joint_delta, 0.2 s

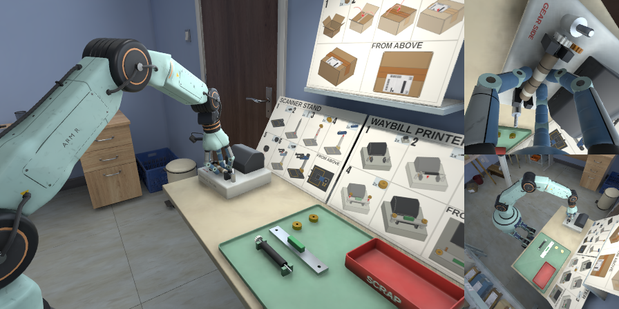R joints -21 39 71 -12 52 34, 595 212 73, 18 -3 -98, 98 -11 19, 20, tips 0 -24 147, 12 8 148, -13 8 147. Torso joints 191. Base. Camera 32 -499 488, 60 70 -37, 75 -67 -5

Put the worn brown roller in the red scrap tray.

R500500500500500500495t500501500i493495499m499500500
